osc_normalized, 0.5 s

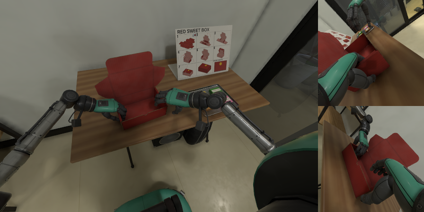R 465 -196 806, 37 17 -91, 55 76 36, 74, tips 15 2 124, 21 91 125, 4 91 125, -13 92 121, -27 92 108. L 527 14 721, -3 -25 -97, 1 97 -25, 6, tips 16 -42 123, 21 -64 125, 4 -62 123, -12 -62 121, -27 -63 109. Base. Head -20 41. Camera 153 -28 1246, 58 -25 -77, -33 -94 6

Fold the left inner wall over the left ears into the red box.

[0.066, -0.348, -0.001, 0.064, 0.047, -0.462, -0.54, 0.000, 0.000, 0.000, 0.000, 0.000, 0.000, 0.000, 0.000, 0.000, 0.000, 0.000, 0.000, 0.000, 0.000, 0.000, 0.000, 0.000, 0.000, 0.000, 0.000, 0.000, 1.00, 0.000, 0.000, 0.000, 0.000, 0.000, 0.000, 0.000, 0.000, 0.000, 0.000, 0.000, 0.000, 0.000, 0.000, 0.000, 0.000, 0.000, 0.000, 0.000, 0.000]
